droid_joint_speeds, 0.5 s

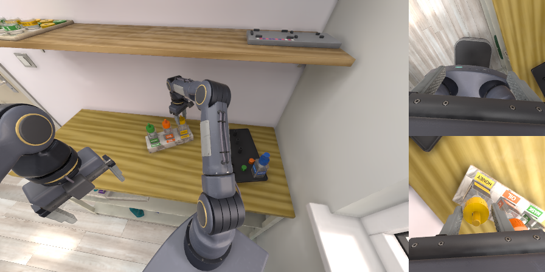R joints 36 40 12 59 -27 73 155, 517 -521 152, 0 0 -100, -7 100 0, 51. L joints -58 19 -7 89 -10 88 53, 308 -25 369, 0 0 -100, 0 -100 0, 110. Torso joints 557. Base. Head -54 47. Camera 19 -66 730, 40 -55 -74, -81 -59 0

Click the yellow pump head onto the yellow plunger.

[0.00, -0.04, 0.03, -0.01, -0.01, 0.06, 0.00, 0.50, 0.00, 0.00, 0.00, 0.00, 0.00, 0.00, 0.00, 0.00, -0.001, 0.000, 0.000, 0.000, 0.00, 0.00]
